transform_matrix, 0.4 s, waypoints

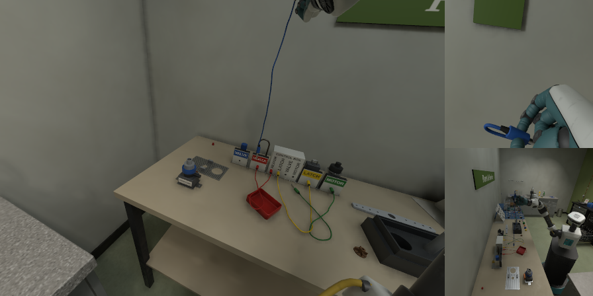R 446 -582 693, 88 -16 45, -5 -97 -25, 0, tips 19 36 105, 19 58 107, 7 45 63, -10 43 56, -22 41 51. Base. Head -43 20. Camera 156 -68 464, 61 -64 -47, -67 -73 13
matrix: -0.478 -0.048 0.877 0.446 -0.197 -0.967 -0.161 -0.582 0.856 -0.250 0.453 0.693; gripper: 0.000; thumb: 0.019 0.036 0.105; index: 0.019 0.058 0.107; middle: 0.007 0.045 0.063; ring: -0.010 0.043 0.056; little: -0.022 0.041 0.051
base: 0.000 0.000 0.000
head: -0.751 0.348

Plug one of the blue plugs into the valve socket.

matrix: -0.478 -0.048 0.877 0.445 -0.197 -0.967 -0.160 -0.581 0.856 -0.249 0.453 0.693; thumb: 0.021 0.058 0.091; index: 0.024 0.035 0.091; middle: 0.007 0.044 0.063; little: -0.021 0.041 0.052
base: 0.041 0.022 0.001
